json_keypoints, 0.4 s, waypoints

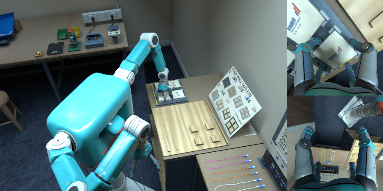R 382 -172 1314, 0 0 -100, 0 100 0, 126, tips 0 -73 123, 72 0 123, 0 72 123, -72 0 123. L 104 632 869, 0 0 -100, 60 -80 0, 88, tips 0 51 123, 51 0 123, 0 -51 123, -50 0 123. Base. Camera 682 -598 2170, -38 62 -69, 88 47 -7
{"right": {"points": [382.0, -171.9, 1434.2, 381.6, -245.1, 1314.3, 381.6, -99.0, 1314.1], "thumb": [0.0, -72.6, 123.2], "index": [72.4, 0.0, 123.3], "middle": [0.0, 72.4, 123.3], "ring": [-72.4, 0.0, 123.3]}, "left": {"points": [103.9, 632.4, 988.7, 136.8, 589.3, 868.8, 71.4, 675.6, 868.7], "thumb": [0.0, 50.5, 123.1], "index": [51.4, 0.0, 123.4], "middle": [0.0, -51.1, 123.0], "ring": [-49.6, 0.0, 123.0]}, "base": [0.0, 0.0, 0.000]}

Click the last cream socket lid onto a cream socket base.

{"right": {"points": [382.2, -172.0, 1434.1, 381.9, -245.2, 1314.2, 381.8, -99.1, 1314.1]}, "left": {"points": [99.7, 602.5, 996.4, 132.5, 558.7, 876.5, 67.2, 646.0, 876.3], "thumb": [0.0, 51.2, 123.1], "index": [51.3, 0.0, 123.3], "middle": [0.0, -51.0, 123.0], "ring": [-50.9, 0.0, 122.9]}, "base": [0.0, 0.2, -0.001]}
